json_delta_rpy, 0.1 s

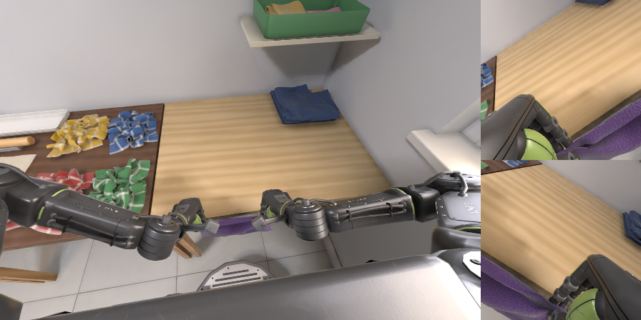R 297 -117 842, -4 17 -98, 100 6 -3, 2, tips 15 29 124, 21 46 124, 3 47 125, -13 47 121, -27 49 110. L 302 83 842, -6 -16 -98, -100 7 5, 5, tips 20 -23 124, 21 -43 123, 3 -43 123, -12 -47 122, -27 -48 109. Base. Head -8 54. Camera 95 -10 1429, 58 -8 -81, -14 -99 0

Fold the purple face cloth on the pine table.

{"right": {"position": {"x": 6.2, "y": -0.6, "z": -3.3}, "grip": 0.00}, "left": {"position": {"x": 5.4, "y": -0.6, "z": -3.2}, "grip": 0.00}}
